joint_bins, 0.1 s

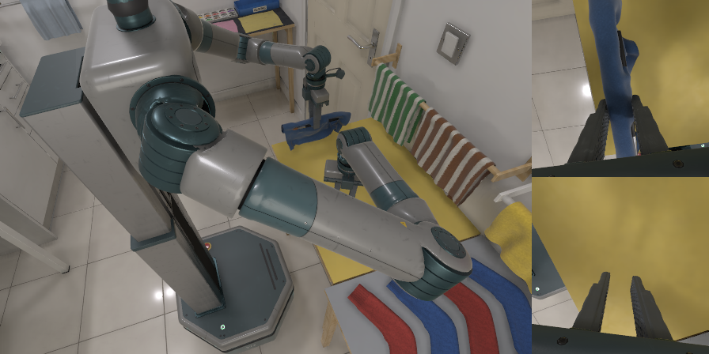R joints 61 35 -94 118 60 -84 26, 452 -130 850, 0 0 -100, 86 -51 0, 30. L joints 42 41 -57 114 57 -100 59, 507 225 878, 0 0 -100, -2 -100 0, 31. Torso joints 825. Base. Camera 132 -585 1641, 12 63 -77, 95 -30 -9

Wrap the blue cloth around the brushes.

128 128 128 128 128 128 128 59 128 128 128 128 128 128 128 52 128 128 128 128
